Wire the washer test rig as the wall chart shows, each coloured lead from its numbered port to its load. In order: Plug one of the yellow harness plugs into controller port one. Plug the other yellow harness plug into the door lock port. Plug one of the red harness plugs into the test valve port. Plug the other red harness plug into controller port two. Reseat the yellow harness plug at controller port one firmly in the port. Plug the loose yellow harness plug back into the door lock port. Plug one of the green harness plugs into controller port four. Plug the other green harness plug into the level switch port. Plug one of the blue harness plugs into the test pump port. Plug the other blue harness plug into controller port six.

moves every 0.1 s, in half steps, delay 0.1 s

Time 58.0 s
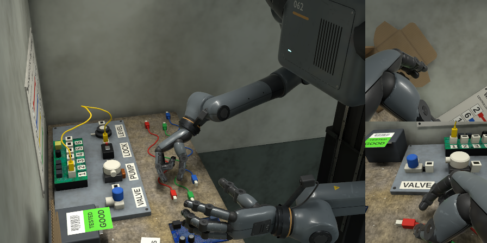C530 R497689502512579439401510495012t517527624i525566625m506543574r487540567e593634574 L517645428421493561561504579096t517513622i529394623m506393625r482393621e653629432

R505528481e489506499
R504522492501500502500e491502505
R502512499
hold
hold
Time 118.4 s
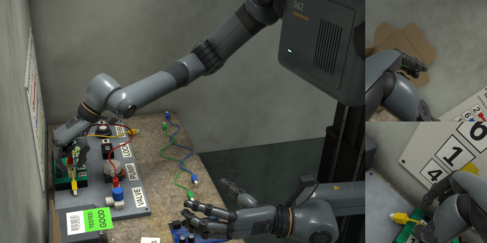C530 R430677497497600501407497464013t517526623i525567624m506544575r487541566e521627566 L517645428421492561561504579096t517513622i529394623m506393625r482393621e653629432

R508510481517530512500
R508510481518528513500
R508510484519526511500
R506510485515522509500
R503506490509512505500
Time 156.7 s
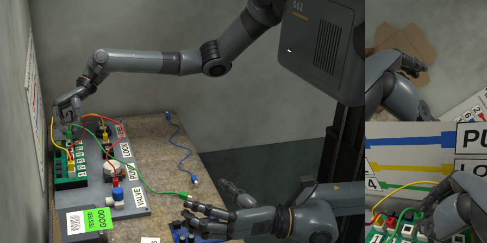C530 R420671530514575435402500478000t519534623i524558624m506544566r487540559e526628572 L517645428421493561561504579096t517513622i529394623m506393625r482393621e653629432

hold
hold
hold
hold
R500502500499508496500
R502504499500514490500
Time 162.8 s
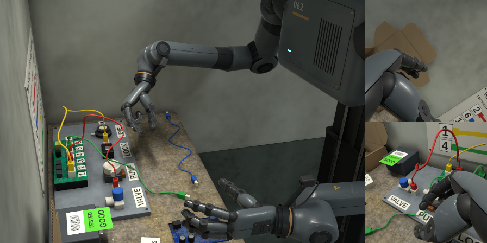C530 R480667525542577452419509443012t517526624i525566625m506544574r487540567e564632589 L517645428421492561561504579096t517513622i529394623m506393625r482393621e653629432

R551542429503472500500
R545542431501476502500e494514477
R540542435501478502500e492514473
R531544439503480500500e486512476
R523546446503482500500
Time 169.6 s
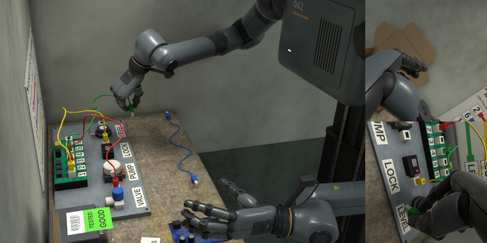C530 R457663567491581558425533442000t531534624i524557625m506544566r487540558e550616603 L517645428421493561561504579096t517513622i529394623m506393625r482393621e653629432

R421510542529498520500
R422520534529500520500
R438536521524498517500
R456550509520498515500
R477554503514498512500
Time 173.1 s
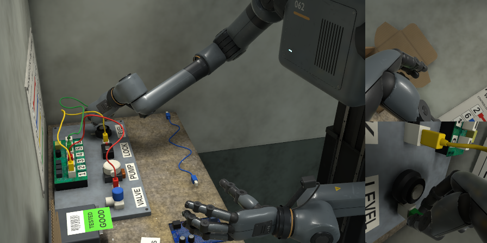C530 R434683577474554580422536449000t532533624i524555624m506544566r487540558e539623592 L518645427421492561561504579096t517513622i529394623m506393625r482393621e653629432

R503510508
R504498502
R503494500 L498498504
R503492500
R504492499
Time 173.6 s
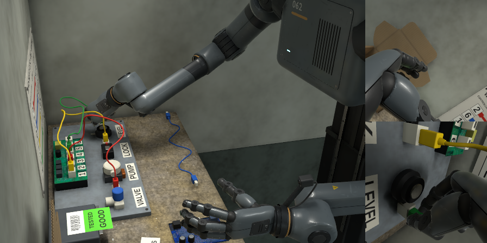C530 R434682577475555580422537450000t533534624i524556624m506544566r487540558e539622593 L516645428421493561561504579096t517513622i529394623m506393625r482393621e653629432

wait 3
Rt498520493i498481491
Rt499506499i499494498
Rt500499500i500501500
Rt500499500i500501500
Rt500498499i500501499
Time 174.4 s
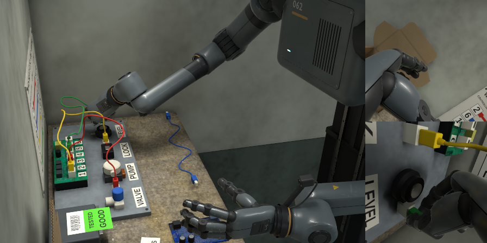C530 R434682577475555580422537450002t534533624i525559625m506544566r487540558e539622593 L517645428421493561561504579096t517513622i529394623m506393625r482393621e653629432

Rt500498499i500501499 L502500499
R500500500t497493500i501505500m500500502r500500502
Rt490494501i500507500m500500505r500500505
Rt487496501m500500506r500499506
Ri500503500m500500506r500500505
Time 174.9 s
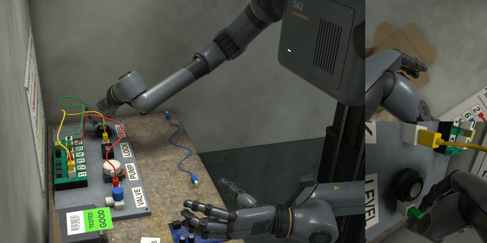C530 R434682577475555580422537450011t528527624i525565624m506543569r487540561e539622593 L517645428421493561561504579096t517513622i529394623m506393625r482393621e653629432

Rt492500500m500500504r500500504
Rm500500503r500501503
R500496497t496500500
R506486488
R515472483
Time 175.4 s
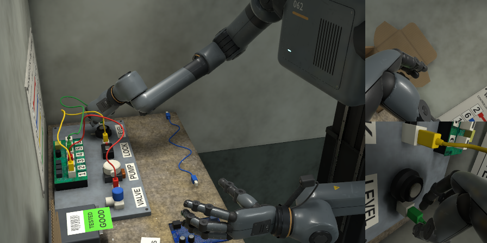C530 R435681577475554580422537450012t518526624i525567624m506543574r487540566e539622593 L517645428421493561561504579096t517513622i529394623m506393625r482393621e653629432

R534454491497502500500
R551444500490506497500
R562450501479510496500
R567464498471514495500
R566476493469518494500
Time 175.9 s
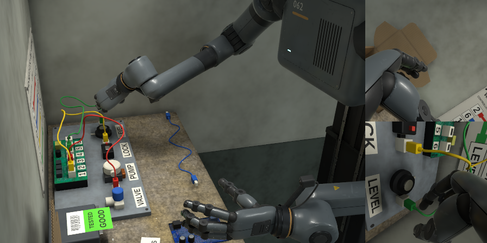C530 R447669575479564574420533450012t517526624i525567624m506543575r487540567e550619601 L517645428421492561561504579096t517513622i529394623m506393625r482393621e653629432

R561484487469518494500
R555492482468518495500
R551496477468518495500
R550500473467516493500
R549502469467516493500
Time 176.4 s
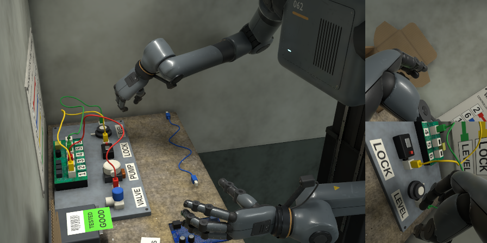C530 R464667569494585553414522455012t517526624i525567624m506543575r487540567e564621602 L517645428421492561561504579096t517513622i529394623m506393625r482393621e653629432

R547506465469516494500
R545508464469516494500
R544510462468516495500
R543512461468516495500
R542512459468516495500
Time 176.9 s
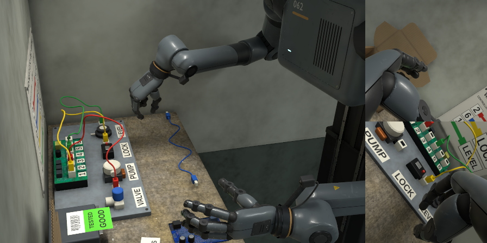C530 R477669559505597524409514462012t517526624i525567624m506543575r487540567e577625597 L517645428421492561561504579096t517513622i529394623m506393625r482393621e653629432

R540514458468516495500
R542516459468516495500
R543514458468516495500
R543514458467514493500
R543516458468514495500
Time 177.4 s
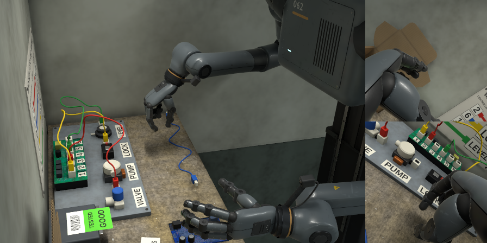C530 R489673546512599492404509473012t517526624i525567624m506543575r487540567e591626589 L517645428421492561561504579096t517513622i529394623m506393625r482393621e653629432

R543518458468516495500
R543518458468516495500
R543518458468516495500
R543522458468516495500
R545528457467514493500
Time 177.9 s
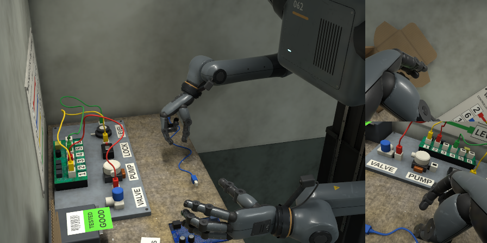C530 R501678533513591461401508485012t517526624i525567624m506543575r487540567e606624580 L517645428421492561561504579096t517513622i529394623m506393625r482393621e653629432

R542532459469514494500e533480494
R534536468476512496500e519480511
R525534480485508497500e509488508
R513520490492504499500e506496501
R503506498
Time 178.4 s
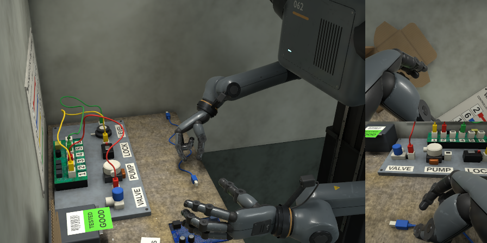C530 R511686524512579440401510494012t517526624i525567624m506543575r487540567e611620579 L517645428421493561561504579096t517513622i529394623m506393625r482393621e653629432

hold
hold
R502510486500498500500
R504520469500496500500
R504526463500496500500e487514493
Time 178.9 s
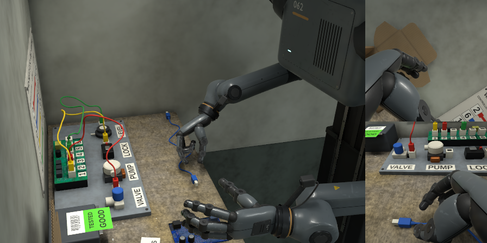C530 R511688522512579440401510493012t517526624i525567624m506543575r487540567e611622578 L517645428421493561561504579096t517513622i529394623m506393625r482393621e653629432

R502528468e481512505
R502528480500498500500e485508504
R502524493
R502514499
hold
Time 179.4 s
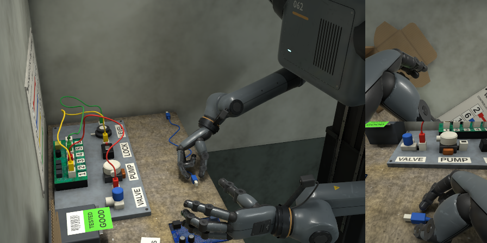C530 R512695516514579440401510491012t517526624i525567624m506543575r487540567e607624578 L517645428421493561561504579096t517513622i529394623m506393625r482393621e653629432

hold
hold
Rt500507499i500497500
hold
Rt500506500i500497501
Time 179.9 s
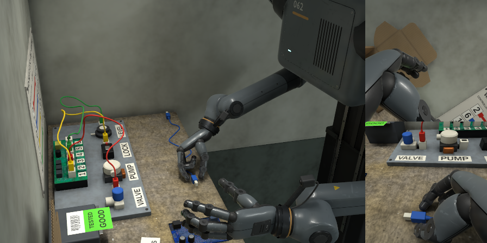C530 R512695516513579440401510491007t517531623i525565625m506543575r487540567e607624578 L517645428421493561561504579096t517513622i529394623m506393625r482393621e653629432

Rt500504500i500496500
Rt500503500i500496500
Rt500504500i499494500
Rt500504500i500497500
Rt501510497i499490497m500500499r500500499
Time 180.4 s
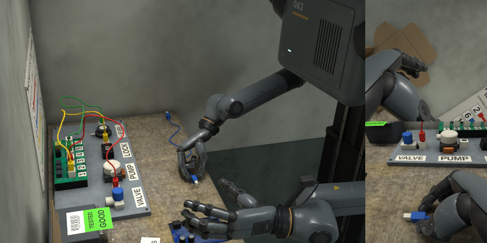C530 R512695516513579440401510491001t517534624i525561626m506543575r487540567e608624578 L517645428421492561561504579096t517513622i529394623m506393625r482393621e653629432

Rt502520492i498480491m500500497r500500497
Rt504529486i498472485
Rm500500497r500500497
Rt507529487i498472486m500500497r500500497
Rm500500497r500500497
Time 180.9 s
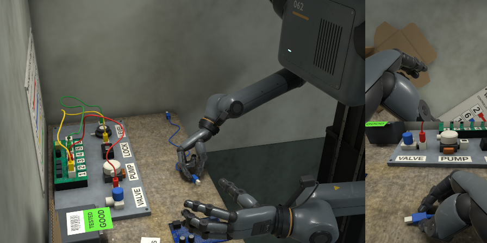C530 R512695516513579440401510491000t513538622i525558624m506544571r487540563e608624578 L517645428421492561561504579096t517513622i529394623m506393625r482393621e653629432

Rm500500497r500500497
hold
Rt515527488m500500498r500500498
hold
hold
Rt513528487i498472485
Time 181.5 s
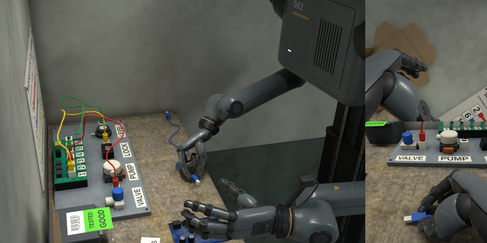C530 R512695516514579440401510491000t518536623i525559625m506544567r487540559e608624578 L517645428421493561561504579096t517513622i529394623m506393625r482393621e653629432

hold
Rt507529487
hold
hold
hold
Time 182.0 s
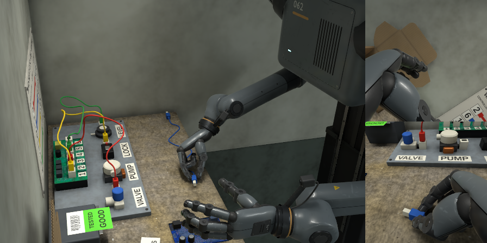C530 R512695516513579440401510491000t524535624i525559625m506544567r487540559e608624578 L517645428421492561561504579096t517513622i529394623m506393625r482393621e653629432

hold
R494478499511498501500e503500498
R488456497522496505500e502500496
R480448498528494506500e495506494
R472448500532492508500e480514501
